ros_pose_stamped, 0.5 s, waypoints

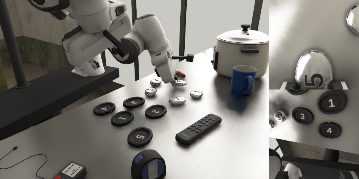R 628 -174 206, -12 38 -92, -26 -90 -34, 64. L 708 149 26, 40 14 -91, 34 -94 0, 43. Camera 1041 -657 387, -50 76 -42, 85 53 -4
right_pose: {position: {x: 0.6277, y: -0.1736, z: 0.2058}, orientation: {x: -0.972, y: 0.119, z: 0.085, w: 0.183}}
right_gripper: {position: 0.0640}
left_pose: {position: {x: 0.7077, y: 0.1489, z: 0.0260}, orientation: {x: -0.962, y: -0.166, z: -0.212, w: 0.038}}
left_gripper: {position: 0.0430}

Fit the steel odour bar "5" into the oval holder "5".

right_pose: {position: {x: 0.6426, y: -0.1188, z: 0.1824}, orientation: {x: -0.933, y: 0.250, z: 0.198, w: 0.166}}
left_pose: {position: {x: 0.6748, y: 0.0928, z: 0.1036}, orientation: {x: -0.967, y: 0.104, z: -0.226, w: -0.049}}
left_gripper: {position: 0.0370}
